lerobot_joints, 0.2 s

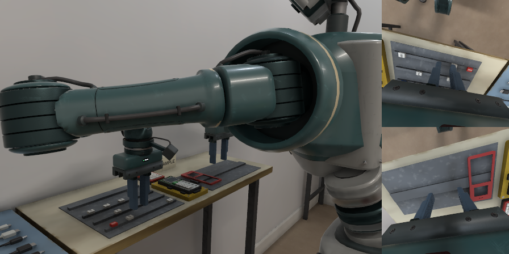R joints 83 49 -91 111 -97 86 -118, 424 -195 59, 0 0 -100, 0 100 0, 55. L joints 79 56 -91 123 79 -85 68, 368 207 45, 0 0 -100, -1 100 0, 21. Torso joints 344. Base. Camera -149 642 341, 63 -76 -17, -76 -65 2
{"right_j1.pos": 82.5, "right_j2.pos": 49.1, "right_j3.pos": -90.6, "right_j4.pos": 110.8, "right_j5.pos": -96.7, "right_j6.pos": 85.7, "right_j7.pos": -118.3, "right_grip.pos": 50, "left_j1.pos": 79.2, "left_j2.pos": 56.1, "left_j3.pos": -91.1, "left_j4.pos": 123.2, "left_j5.pos": 79.4, "left_j6.pos": -84.8, "left_j7.pos": 68.0, "left_grip.pos": 19, "t1.pos": 343.9, "forward.pos": 0.0, "left.pos": 0.0, "turn_left.pos": 0.0}

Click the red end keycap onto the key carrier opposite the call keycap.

{"right_j1.pos": 82.6, "right_j2.pos": 49.1, "right_j3.pos": -90.6, "right_j4.pos": 110.8, "right_j5.pos": -96.8, "right_j6.pos": 85.7, "right_j7.pos": -118.3, "right_grip.pos": 50, "left_j1.pos": 78.3, "left_j2.pos": 64.4, "left_j3.pos": -90.6, "left_j4.pos": 122.8, "left_j5.pos": 79.6, "left_j6.pos": -83.5, "left_j7.pos": 59.5, "left_grip.pos": 19, "t1.pos": 343.8, "forward.pos": -0.2, "left.pos": -0.1, "turn_left.pos": 0.0}
